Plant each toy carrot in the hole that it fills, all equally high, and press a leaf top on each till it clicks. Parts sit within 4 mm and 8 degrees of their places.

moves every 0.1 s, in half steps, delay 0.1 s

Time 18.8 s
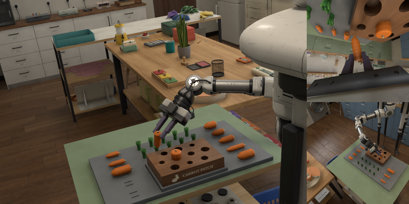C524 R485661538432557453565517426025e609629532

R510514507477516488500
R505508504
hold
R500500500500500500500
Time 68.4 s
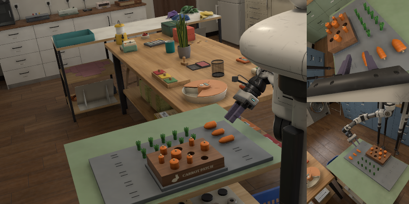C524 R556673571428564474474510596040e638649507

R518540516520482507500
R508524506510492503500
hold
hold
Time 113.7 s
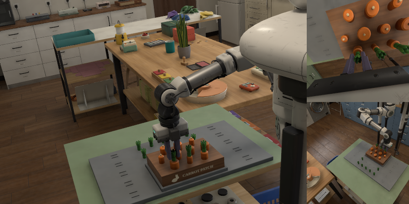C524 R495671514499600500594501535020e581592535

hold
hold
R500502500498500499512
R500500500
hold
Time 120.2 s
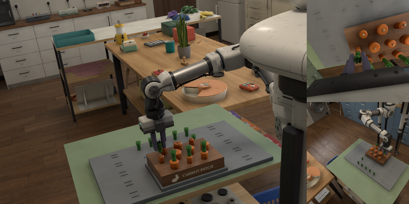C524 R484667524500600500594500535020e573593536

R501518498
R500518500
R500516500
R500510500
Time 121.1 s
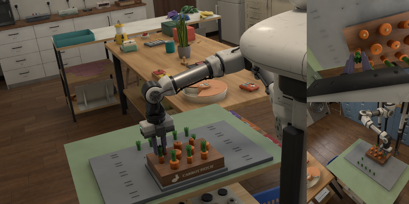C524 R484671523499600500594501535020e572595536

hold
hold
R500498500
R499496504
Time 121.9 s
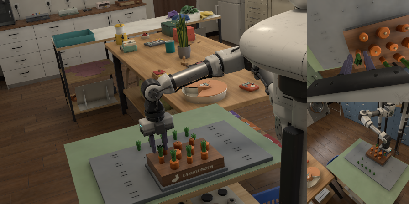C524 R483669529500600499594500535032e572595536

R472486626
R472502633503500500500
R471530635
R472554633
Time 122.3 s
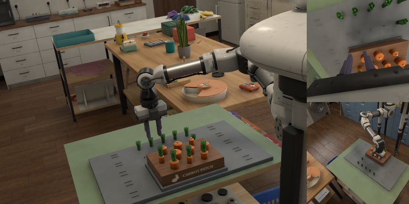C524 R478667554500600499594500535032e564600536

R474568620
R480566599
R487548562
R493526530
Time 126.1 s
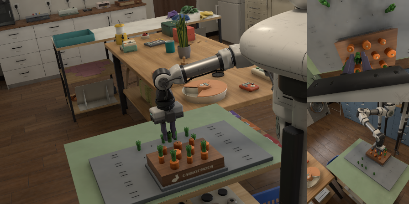C524 R496666533500600501594500535020e585592535

R516506465
hold
R501502496
hold
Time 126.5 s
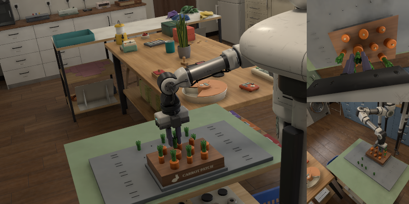C524 R498667529500600500594500535020e587591535

R500500500
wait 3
R500504500
R500508503
R500514503
R500518503
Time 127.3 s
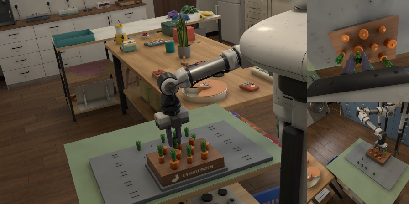C524 R498668529500600500594500535020e587592535

R500518500
R500516500
R500510500
R500508500
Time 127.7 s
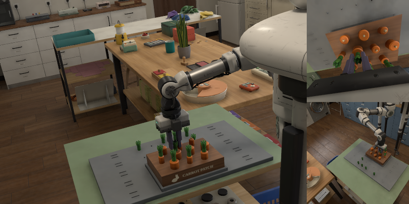C524 R498671529500600500594500535020e586594535

hold
hold
R500502500500500500512
R500500500
hold
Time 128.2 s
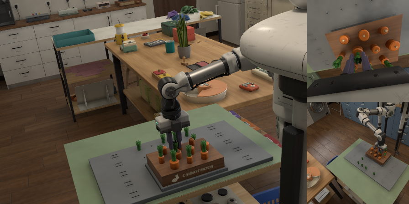C524 R498671529500600500594500535023e586594535

hold
R500498500
R500496500
R500488500
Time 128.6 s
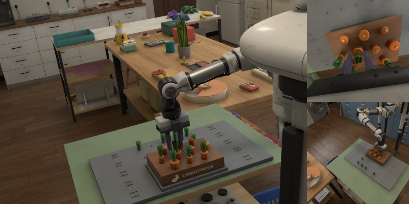C524 R498671529500600500594500535032e586593535

R500478500
R500462500
R502454501
R503464510
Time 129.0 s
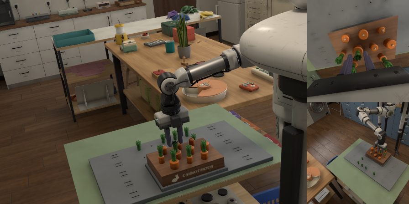C524 R498664529500600500594500535032e587590534

R508482523
R522496555
R536502586
R547510611
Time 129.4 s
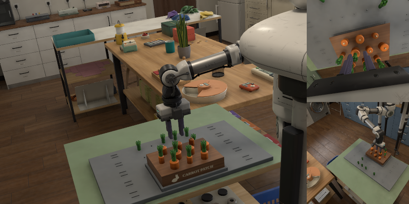C524 R502662539500600500594500535032e592590534

R550522618
R549552623
R549578620
R545586607
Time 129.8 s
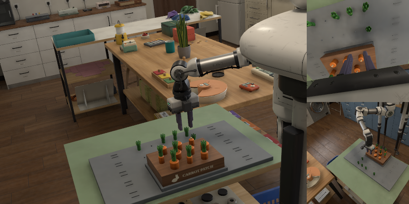C524 R512671563500600499594500535032e597598535

R538574590
R523548557
R508526526
hold
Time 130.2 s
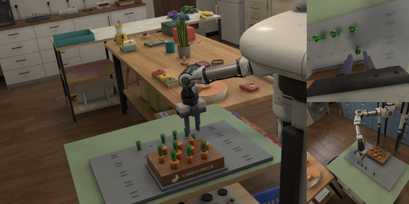C524 R518682576500600499594500535032e597605536

hold
R500500500
hold
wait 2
R500512500
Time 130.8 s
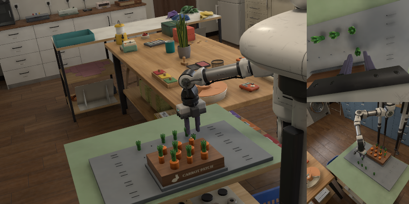C524 R518682576500600500594500535032e597605536

R500526500
R500538500
R500540500
R500534500
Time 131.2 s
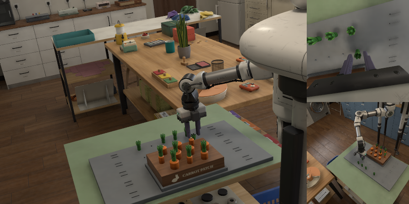C524 R517689576500600500594500535032e596609536

R502522501500500500484
R500512500
R500506500
hold
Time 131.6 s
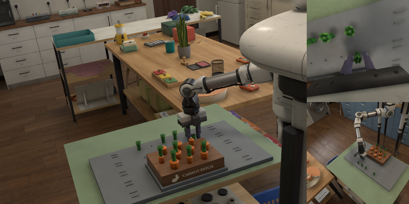C524 R518692576500600500594500535021e596610537

R500500500500500500492
hold
hold
R500500500500500500504
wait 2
R500484500
R500462497
R498428486
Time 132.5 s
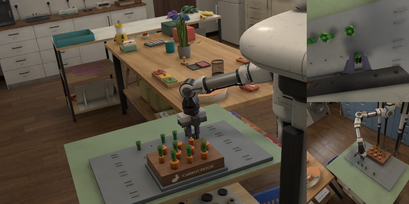C524 R518690576500600500594500535020e597609536

R496402465
R490390429
R487396396e523438482
R484426377
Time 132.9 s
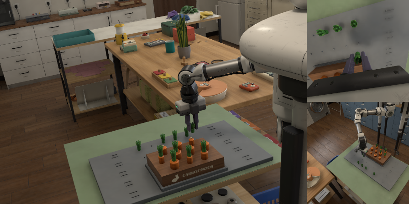C524 R516671566500600501594500535020e601596533

R483462374
R484498377
R485516388
R489518420
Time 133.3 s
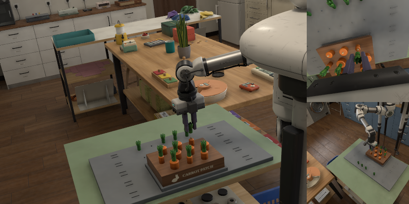C524 R513664542500600501594500535020e602591532

R493512458
R496506485
hold
hold
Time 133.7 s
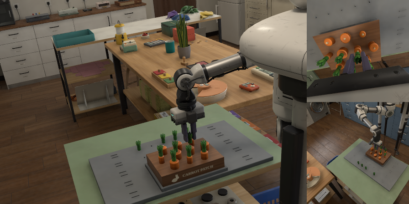C524 R511667534500600500594500535020e601591532

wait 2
R502504501
R502510501
R500516500
R500518500
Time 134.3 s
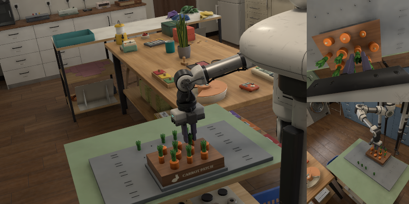C524 R512668534500600500594500535020e601592532

R500518500
R500516500
R500512500
R500508500
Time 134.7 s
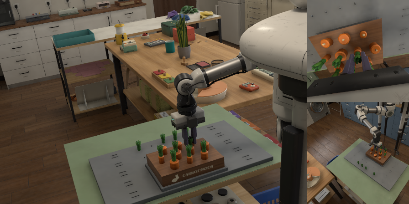C524 R512671534500600500594500535020e600593533

hold
hold
R500504500497500500512
R500502500
R500500500
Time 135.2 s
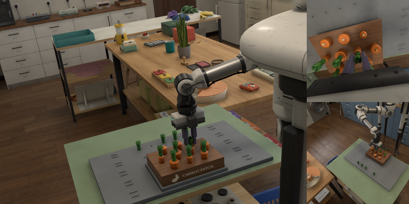C524 R512671534500600500594500535020e600593533

R500500500500500500500
hold
R499498502
R495494516
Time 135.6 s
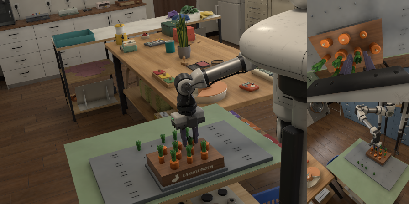C524 R512671534500600500594500535032e600593533

R490488537
R480482575
R472480606
R470486626
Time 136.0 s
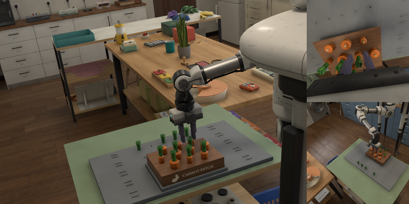C524 R509668544500600499594500535032e597594534

R468500632
R467528634
R466554631503500500500
R470568619
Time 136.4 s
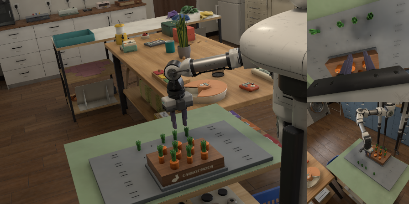C524 R503670570500600498594500535032e584601537

R474564600
R486546564
R493526530
hold
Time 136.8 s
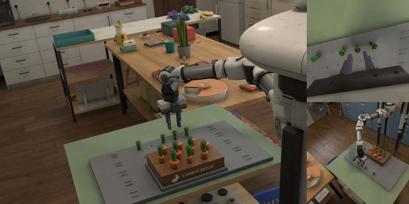C524 R499682587500600499594500534032e573609538

R499502502
R499500502502500501500
hold
hold
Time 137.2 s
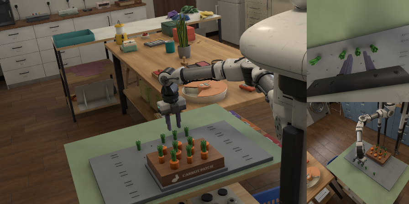C524 R499682588500600500594500534032e574610538

hold
R500514500
R501528498
R501540498
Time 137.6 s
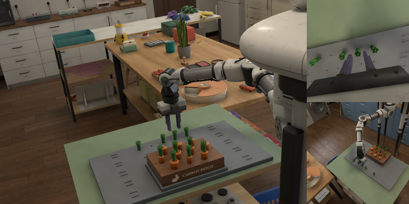C524 R499685587500600500594500534032e574611539

R500542500
R500534500
R498524499500500500484
R500512500
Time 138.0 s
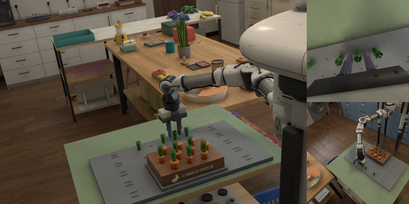C524 R499692587500600500594500534032e573614539

R500506500
hold
R500502500500500500492
hold
hold
R500502500500500500504
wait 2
R500486500
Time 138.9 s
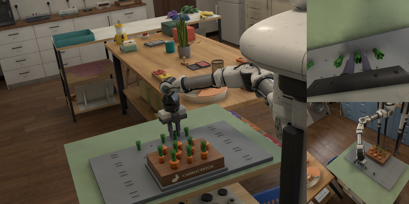C524 R499692587500600500594500534020e573615539

R501464498
R505430489
R516408472
R534396440
